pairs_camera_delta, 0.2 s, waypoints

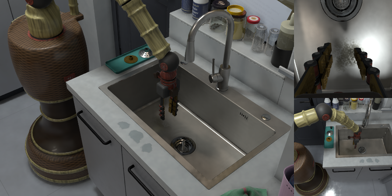R 92 67 1603, 2 76 65, -79 41 -45, 46. Base. Camera 1793, -2 -76 -65

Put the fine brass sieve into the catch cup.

position x=-37 y=-96 z=-10 rotation rx=+0.4 ry=-0.4 rz=+0.4
